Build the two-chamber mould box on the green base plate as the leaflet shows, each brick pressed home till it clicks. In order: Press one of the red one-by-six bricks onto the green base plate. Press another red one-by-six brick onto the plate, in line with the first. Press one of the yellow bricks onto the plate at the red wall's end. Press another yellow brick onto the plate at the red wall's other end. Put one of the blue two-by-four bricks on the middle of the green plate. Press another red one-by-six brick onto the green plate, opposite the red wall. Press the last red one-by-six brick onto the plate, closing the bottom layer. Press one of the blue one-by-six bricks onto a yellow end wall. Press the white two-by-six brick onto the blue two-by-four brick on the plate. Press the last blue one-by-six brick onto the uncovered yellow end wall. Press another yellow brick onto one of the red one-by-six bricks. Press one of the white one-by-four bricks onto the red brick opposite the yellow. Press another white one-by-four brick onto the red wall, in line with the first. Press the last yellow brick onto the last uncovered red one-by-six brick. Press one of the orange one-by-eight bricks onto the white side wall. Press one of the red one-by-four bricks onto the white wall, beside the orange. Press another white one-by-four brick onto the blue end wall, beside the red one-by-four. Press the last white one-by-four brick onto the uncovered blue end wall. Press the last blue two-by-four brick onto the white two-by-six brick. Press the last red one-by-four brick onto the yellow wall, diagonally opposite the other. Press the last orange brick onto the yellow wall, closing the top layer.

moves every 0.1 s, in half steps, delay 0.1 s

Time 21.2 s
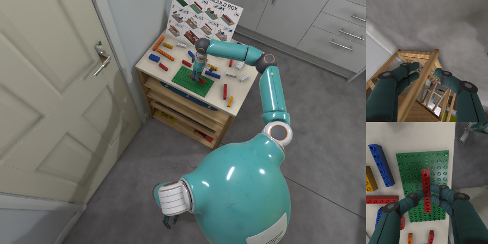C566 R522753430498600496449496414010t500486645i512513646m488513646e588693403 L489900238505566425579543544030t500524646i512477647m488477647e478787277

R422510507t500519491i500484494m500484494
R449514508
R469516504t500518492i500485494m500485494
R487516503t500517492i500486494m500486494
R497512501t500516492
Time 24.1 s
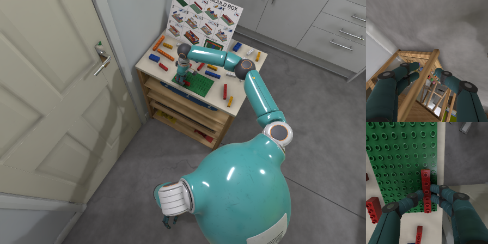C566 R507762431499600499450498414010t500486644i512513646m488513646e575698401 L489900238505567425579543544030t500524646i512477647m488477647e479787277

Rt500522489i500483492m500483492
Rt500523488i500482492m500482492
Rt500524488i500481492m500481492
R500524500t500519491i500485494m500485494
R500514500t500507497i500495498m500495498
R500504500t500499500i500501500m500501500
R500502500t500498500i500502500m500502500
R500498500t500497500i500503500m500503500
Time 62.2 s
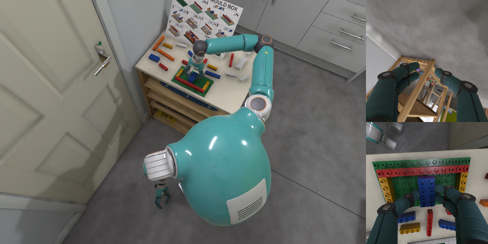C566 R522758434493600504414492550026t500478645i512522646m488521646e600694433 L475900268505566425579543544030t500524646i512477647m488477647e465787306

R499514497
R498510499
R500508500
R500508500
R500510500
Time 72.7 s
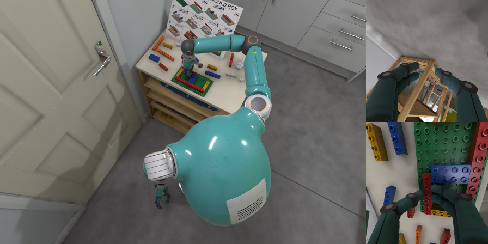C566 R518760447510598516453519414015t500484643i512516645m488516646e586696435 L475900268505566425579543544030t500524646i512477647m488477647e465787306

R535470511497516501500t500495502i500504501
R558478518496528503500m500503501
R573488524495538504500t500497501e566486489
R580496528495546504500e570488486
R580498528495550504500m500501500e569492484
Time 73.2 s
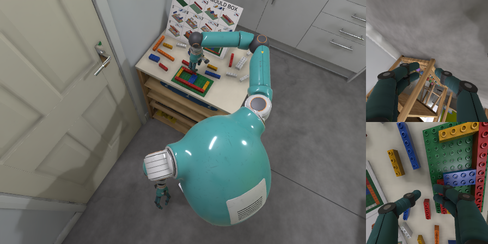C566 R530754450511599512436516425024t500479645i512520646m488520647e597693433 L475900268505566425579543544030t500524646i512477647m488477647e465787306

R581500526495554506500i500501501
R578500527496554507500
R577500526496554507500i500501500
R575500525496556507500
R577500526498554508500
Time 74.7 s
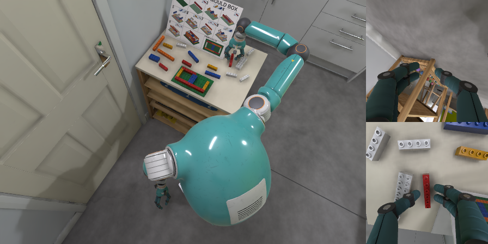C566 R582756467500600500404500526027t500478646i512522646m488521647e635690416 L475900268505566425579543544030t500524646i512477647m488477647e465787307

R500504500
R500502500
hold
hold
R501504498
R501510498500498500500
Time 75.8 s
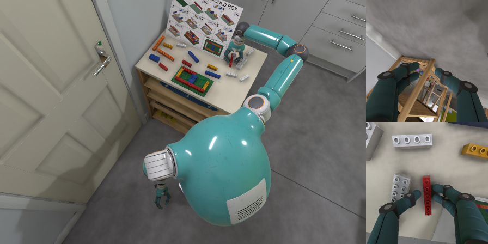C566 R582763467500600500403500525020t500481646i512519646m488518647e635690416 L475900268505566425579543544030t500524646i512477647m488477647e465787307

Rt500505500i500496500m500495500
Ri500496500
R500498500t500505498i500497499m500496498
R500488500500502500500t500516492i500489495m500487494
R496476498500506500500t500524487i500483492m500481491
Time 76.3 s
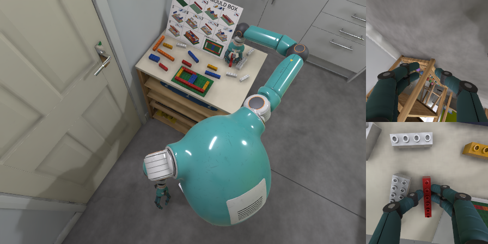C566 R582763467500600500403500525013t500485646i512515647m488515647e635690416 L475900268505566425579543544030t500524646i512477647m488477647e465787307

R490464493500516500500t500521489i500485494m500483493
R480460487500528500500i500485494m500483493
R462464478500544500500t500521489i500484493m500482492
R448470469499556502500
R442480464501564503500
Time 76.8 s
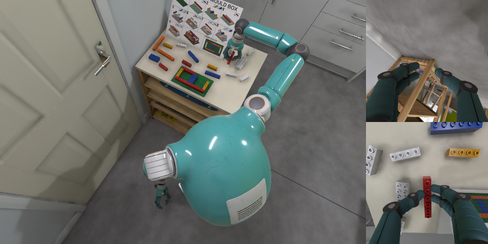C566 R576754463499600501414499550010t500487645i512514646m488514646e633688417 L475900268505566425579543544030t500524646i512477647m488477647e465787307

R441488465502568501500
R441496465500570500500
R441498465499572502500
R443498466501572503500e470496518
R443500466502572501500
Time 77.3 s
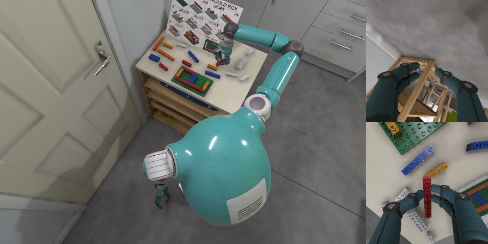C566 R560751454499600502461497592010t500487645i512514646m488514646e627688421 L475900268505566425579543544030t500524646i512477647m488477647e465787306

R442500464502572501500
R440502463502572501500
R440500465503568499500
R440500465501562498500
R445502467500552500500e447496520
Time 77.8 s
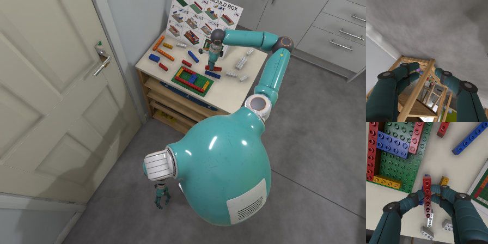C566 R544751444502600505524495597010t500487645i512514646m488514646e614689428 L475900268505566425579543544030t500524646i512477647m488477647e465787306

R454504472500540500500
R466504478500526500500
R478506486500516500500
R489510495
R496512498
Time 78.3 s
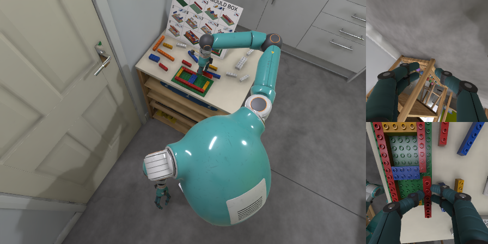C566 R534752438503600505550494586010t500487645i512514646m488514646e606689431 L475900268505566425579543544030t500524646i512477647m488477647e465787307

R500508500
R500504500
R500502500
hold
hold
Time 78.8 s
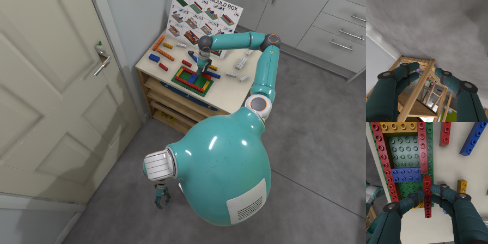C566 R534754438503600505550494586010t500487645i512514646m488514646e606690431 L475900268505566425579543544030t500524646i512477647m488477647e465787307

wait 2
R500506500
R499510497498498499500
R499516497
R500518500500498500500
R498520499
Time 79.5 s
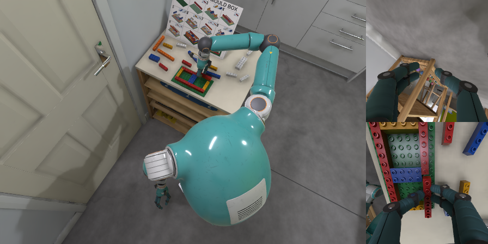C566 R534757438504600504549495587010t500487645i512514646m488514646e606691431 L475900268505566425579543544030t500524646i512477647m488477647e465787307

R495518497
R495514497
R497510501
R499508502
R500508500
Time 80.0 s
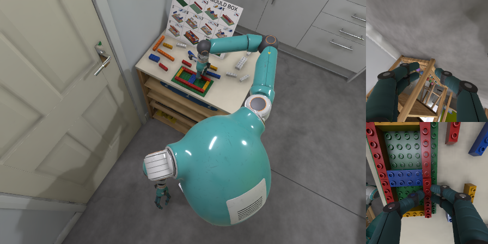C566 R533761438504600504549495587010t500487645i512514646m488514646e605693432 L475900268505566425579543544030t500524646i512477647m488477647e465787307

R500510500
R500514500
R500520500i500483493m500481492
R500524500
R502526501t500522488i500482492m500480491
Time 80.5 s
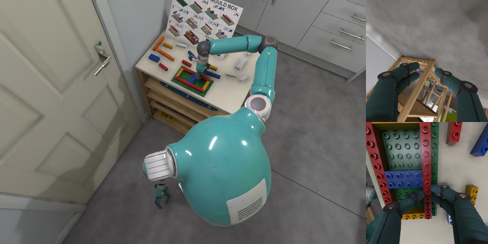C566 R533762438503600505549494587009t500488644i512514645m488514646e605694432 L475900268505567425579543544030t500524646i512477647m488477647e465787307

R502528501t500524487i500481492
R500528500t500525487i500480492m500479491
Rt500527484i500478490m500476489
Rt500528484i500477490
Rm500475489
R502524501t500522489i500482493m500481492
R502514501t500508497i500494498m500493498
R502504501t500499500i500501500m500501500
R502502501t500498500i500502500m500502500
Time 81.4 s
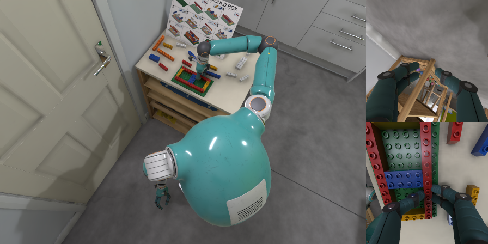C566 R533762437503600505548494587010t500488644i512515645m488515646e605694432 L475900268505566425579543544030t500524646i512477647m488477647e465787307

R500500500t500497500i500503500m500503500
R500490500
R502478501t500500499i500501500m500501500
R510466503t500499500i500499500
R524462506499498502500t500497501i500500501m500501500
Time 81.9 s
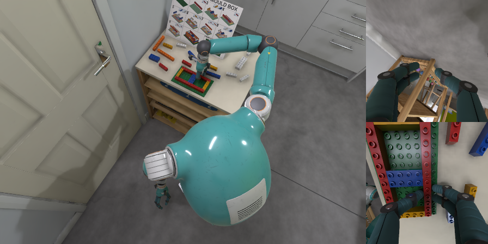C566 R534759438503600504549495587016t500485643i512518645m488518646e606692431 L475900268505566425579543544030t500524646i512477647m488477647e465787307

R549472514496492503500t500496502i500501501
R570488522495490504500t500496502m500501501e569482470
R570498522495490504500m500501501
R557502516496492503500
R537508510t500499500
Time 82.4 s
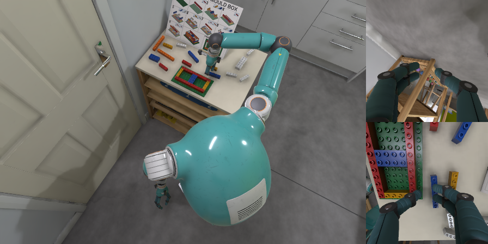C566 R548754442500600501542499591022t500480646i512519646m488519647e621689425 L475900268505566425579543544030t500524646i512477647m488477647e465787307

R521512506498498499500
R510512503
R504510502
Ri500501500
R500504500
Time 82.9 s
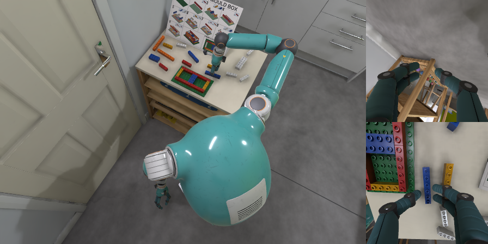C566 R553757443500600500541500591022t500480646i512519646m488519647e624690424 L475900268505566425579543544030t500524646i512477647m488477647e465787307

hold
hold
hold
R497504501
R496512503500498500500
R497522501
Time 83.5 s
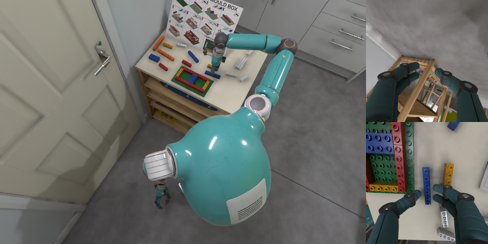C566 R552758443500600500541500591023t500480645i512520646m488519647e623690424 L475900268505566425579543544030t500524646i512477647m488477647e465787307

R500528500t500504500i500496500m500495500
R500524500t500505500
R500516500t500505500i500496500m500494500
Rt500504500i500495500
R500502500t500506498i500496499m500495498
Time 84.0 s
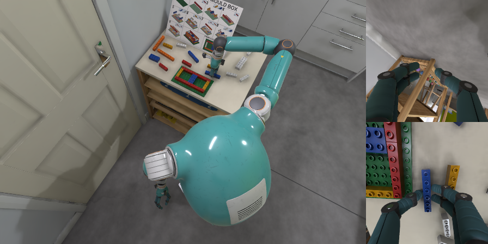C566 R552763443500600500540500592014t500484646i512516646m488515647e623692425 L475900268505566425579543544030t500524646i512477647m488477647e465787307

Rt500517492i500488495m500487494
R500500500t500525486i500482491m500480490
R500490500500498500500t500522489i500484493m500482492
R498478499500494500500i500484493
R496470495500480500500t500522489i500483493m500481492
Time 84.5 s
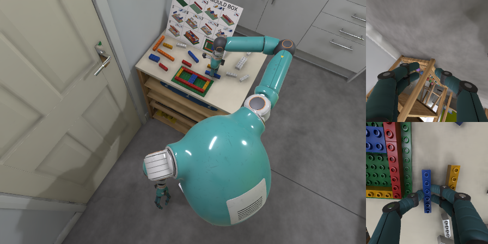C566 R552762443500600500539500592010t500487644i512514646m488513646e623691424 L475900268505566425579543544030t500524646i512477647m488477647e465787307

R495468488500464500500
R490470479503450499500
R485474472503438499500
R482480469503430499500e492490503
R482486466503426499500e492490503
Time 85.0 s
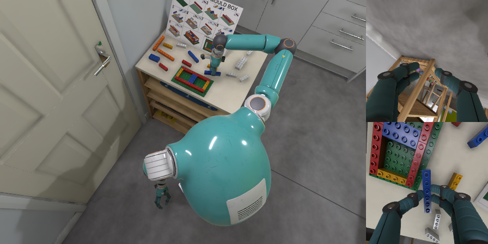C566 R549754438500600502497498600010t500487644i512514646m488513646e622689424 L475900268505566425579543544030t500524646i512477647m488477647e465787306

R481492463502426501500
R481496463502426501500
R481496463502428501500
R481496463502434501500
R482498466502444501500
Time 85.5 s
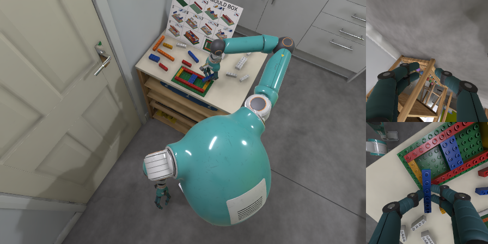C566 R545752429498600503439496579010t500487644i512514646m488513646e620689425 L475900268505566425579543544030t500524646i512477647m488477647e465787307

R483500471502456501500
R487502478500470500500
R490504484500480500500
R496508491e497494501
R499510497e500496500
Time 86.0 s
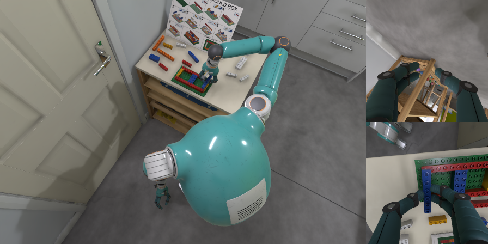C566 R540753422496600503414495550010t500487644i512514646m488513646e616689427 L475900268505566425579543544030t500524646i512477647m488477647e465787307

R502508501
hold
R500502500
hold
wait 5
R499504502498498499500
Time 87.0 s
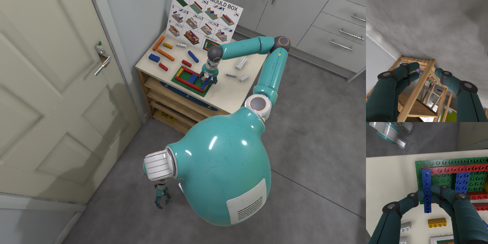C566 R541754422496600503414495551010t500487644i512514646m488513646e616690427 L475900268505566425579543544030t500524646i512477647m488477647e465787306

R499508502498496499500
R500508500
R500508500
R500508500
R500508500
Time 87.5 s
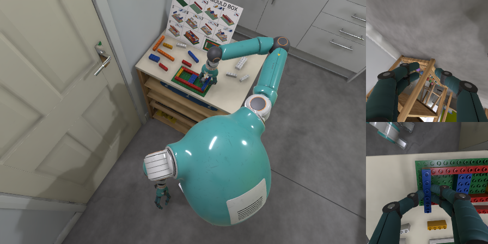C566 R541756422497600502413496549010t500487644i512514646m488513646e616690427 L475900268505566425579543544030t500524646i512477647m488477647e465787306

R500510500
R500514500
R500520500
R500526500
R500528500i500482492m500480491
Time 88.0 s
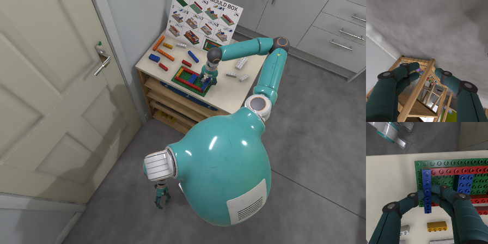C566 R540758422496600503413495549009t500487644i512513645m488513646e616691428 L475900268505567425579543544030t500524646i512477647m488477647e465787306

R500528500t500523487
R500528500t500525487i500481492m500480491
Rt500527485i500480491m500478490
Rt500529484i500478490m500477489
Rt500529483m500476489
R500524500t500523488i500483493m500482492
R500514500t500508497i500494498m500493498
R500504500t500499500i500501500m500501500
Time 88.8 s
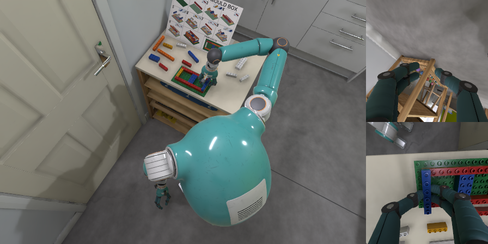C566 R540758422496600503413495549010t500486644i512513645m488513645e616692428 L475900268505566425579543544030t500524646i512477647m488477647e465787306

R500502500t500498500i500502500m500502500
R501500498t500497500i500503500m500503500
R501488498
R502476501t500496500i500504500m500505500
R512466511t500489501i500512501m500513501
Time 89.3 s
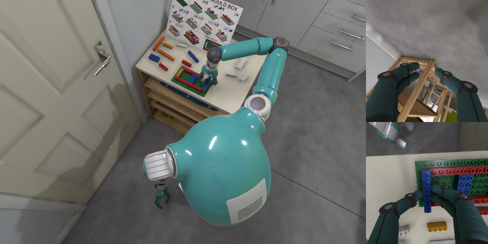C566 R541755422497600502413496549018t500482644i512517645m488516646e616691427 L475900268505566425579543544030t500524646i512477647m488477647e465787306

R528464521t500489501
R552474538499502497500t500491501i500509501
R573488555499504497500t500495501i500505501
R586498564498504499500m500502500
R590502566498504499500
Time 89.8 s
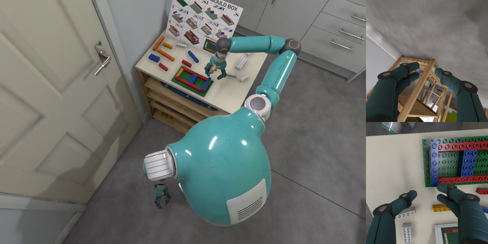C566 R553750432498600502414497551041t500471645i512528647m488528647e626688422 L475900268505566425579543544030t500524646i512477647m488477647e465787306

R589504568498506499500t500499500m500501500
R589506568499506497500
R589506568499506497500
R587506567501506498500
R586508564501506498500
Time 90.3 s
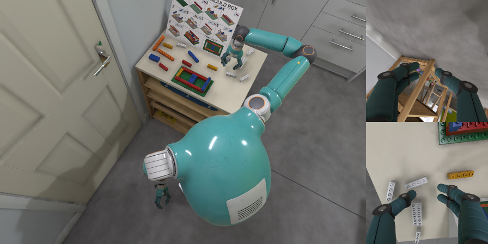C566 R580751452499600500417499556043t500469645i512529647m488529647e641686409 L475900268505566425579543544030t500524646i512477647m488477647e465787306

R581508562
R569512553500504500500
R555514542
R535518524501502498500
R518520514
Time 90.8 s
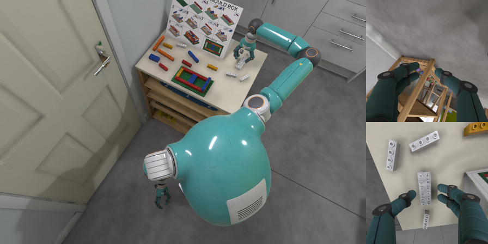C566 R597755464500600500419500558043t500469645i512529647m488529647e643686407 L475900268505566425579543544030t500524646i512477647m488477647e465787306

R506516505
R502510501
R498506499
hold
R500502500
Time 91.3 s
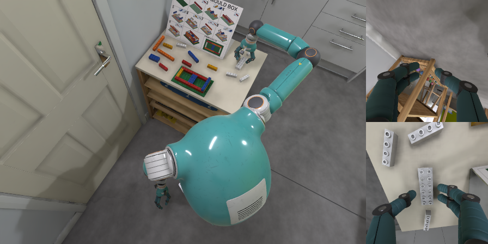C566 R598757465500600500419500558043t500469645i512529647m488529647e643686407 L475900268505566425579543544030t500524646i512477647m488477647e465787306

hold
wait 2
R501504498
R502510496
R501520498
R500528500t500504500i500495500m500496500
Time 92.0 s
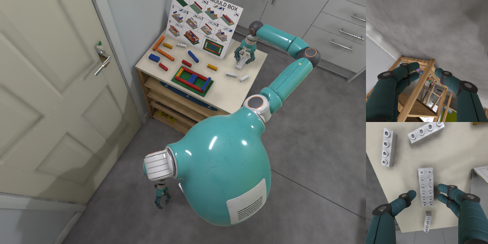C566 R598758465500600500419500558043t500469645i512529647m488529647e643686407 L475900268505566425579543544030t500524646i512477647m488477647e465787306

R500524500t500505500m500495500
R500516500t500505500i500495500m500495500
Rt500505500i500495500m500495500
R500502500t500505500i500496500m500495500
Rt500508497i500493498m500494498
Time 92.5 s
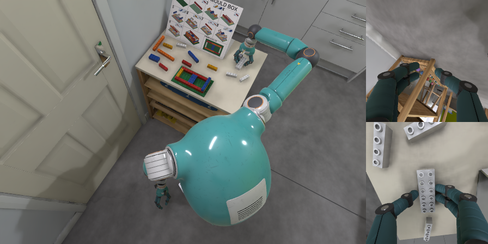C566 R598763465500600500419500558031t500475645i512523647m488523647e643687408 L475900268505566425579543544030t500524646i512477647m488477647e465787306

R500498500t500519493i500485495m500486495
R500488500t500527488i500479492m500479492
R498474499t500524490i500481493m500482494
R489458495500498500500i500481493m500482494
R474448489t500521491m500483494
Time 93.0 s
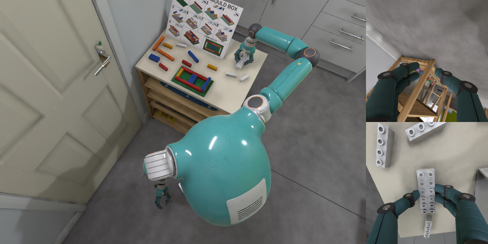C566 R598760464500600500419500558026t500479645i512521646m488521646e643686407 L475900268505566425579543544030t500524646i512477647m488477647e465787306

R448450478500498500500t500520492i500483494m500484495
R424460468t500519492
R407476462499496502500t500519493i500484495m500485495
R398488459499496502500t500518493
R397496456500496500500
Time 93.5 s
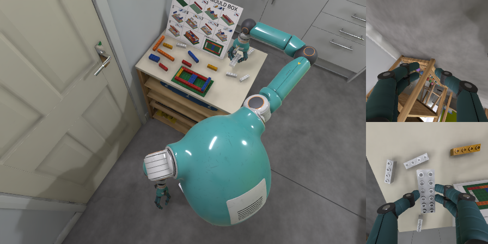C566 R579749457499600501417499556026t500478645i512521646m488521646e638688413 L475900268505566425579543544030t500524646i512477647m488477647e465787306

R397498456500496500500e451508542
R396500458501496503500i500485495m500486496e443512545
R396500458501496503500t500517494e436516546
R398502457499496502500e428514544
R398500457
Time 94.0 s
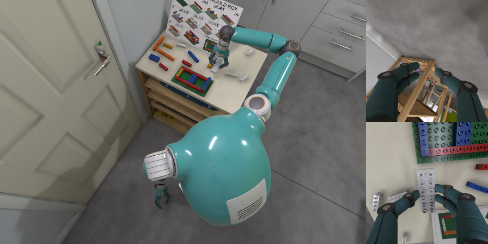C566 R551749445498600501415498553026t500478645i512521646m488521646e621691425 L475900268505566425579543544030t500524646i512477647m488477647e466787306

R400500458500496500500
R404502460502496501500
R418508467501498503500t500516494i500486496m500487496
R437510474
R458514481
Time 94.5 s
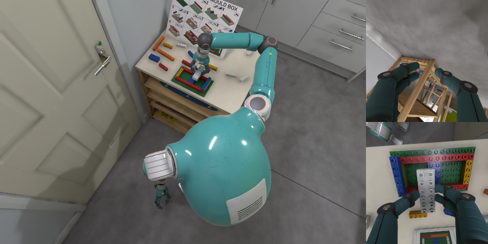C566 R528750436498600502414497551026t500478645i512521646m488521646e603695432 L475900268505566425579543544030t500524646i512477647m488477647e465787306

R474516489
R488516496
R498512499t500515494i500487495m500488496
R500508500
R500504500500498500500
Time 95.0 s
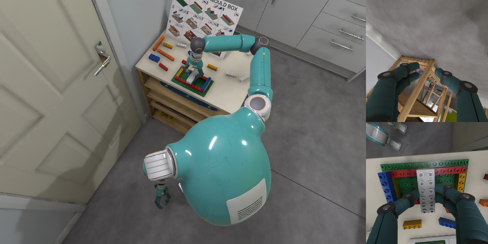C566 R521754433497600502414497551026t500478645i512521646m488521646e597697434 L475900268505566425579543544030t500524646i512477647m488477647e465787306

R500502500
Rt500517494i500486496m500486496
hold
Rt500518493i500485495m500486495
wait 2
Rt500517494i500486495m500487496
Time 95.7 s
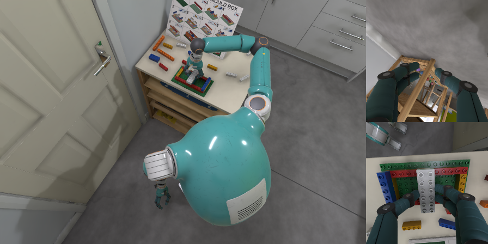C566 R521754433497600502413497550026t500478645i512521646m488521646e597697434 L475900268505566425579543544030t500524646i512477647m488477647e465787306

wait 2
R501504503
R500508504498502499500
R500510504
R499508502
R500508500
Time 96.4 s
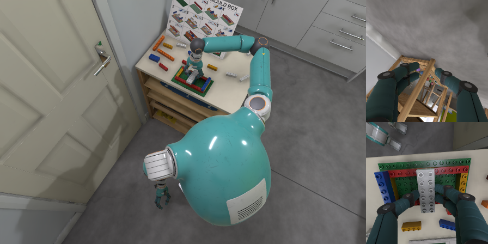C566 R521755434498600501414498551026t500478645i512521646m488521646e597698434 L475900268505566425579543544030t500524646i512477647m488477647e465787306

R500508500
R500510500
R500516500e500500500
R502528501
R502536501
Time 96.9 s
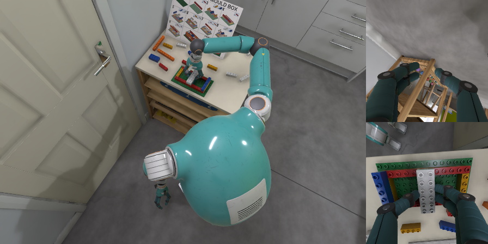C566 R521757434497600501414497551026t500478645i512521646m488521646e597698434 L475900268505567425579543544030t500524646i512477647m488477647e465787306

R502540501t500518493i500486496m500486496
R502532501t500519492i500485495m500486495
R500522500501500498500t500520492m500485495
hold
Rt500522492i500483495m500484495
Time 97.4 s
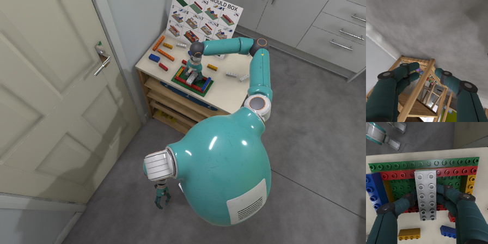C566 R521761434498600502414497551026t500478644i512520646m488520646e597700434 L475900268505566425579543544030t500524646i512477647m488477647e465787306

Rt500523490i500482494m500483494
R503510499
R503502499
R500494500
R500490500
R500490500
R500492500
